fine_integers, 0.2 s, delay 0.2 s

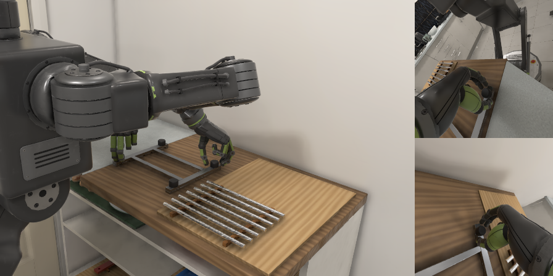R 547 -79 34, 0 0 -100, 75 -66 0, 33, tips 13 23 125, 24 71 126, 7 71 125, -10 41 62, -22 40 55. L 381 154 33, 0 -1 -100, 72 70 -1, 33, tips 16 -23 124, 24 -71 125, 6 -70 125, -10 -40 62, -22 -40 56. Base. Camera -285 -731 524, 72 59 -37, 65 -76 4
54684,-7893,3385,28614,12914,-32,3305,1333,2314,12453,2417,7104,12563,654,7134,12514,-992,4104,6184,-2160,3975,5527,38086,15357,3293,-12251,-28919,97,3265,1592,-2288,12424,2391,-7057,12531,565,-7049,12498,-1006,-4050,6172,-2162,-3979,5586,0,0,0

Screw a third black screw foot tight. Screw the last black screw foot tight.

54641,-8017,3354,21396,23012,-87,3265,1447,2297,12433,2417,7122,12523,654,7077,12539,-993,4089,6508,-2165,3979,5786,38040,15377,3302,-3745,-31176,101,3288,1560,-2316,12425,2397,-7088,12527,662,-7068,12500,-1006,-4044,6579,-2177,-4001,5808,8,2,1
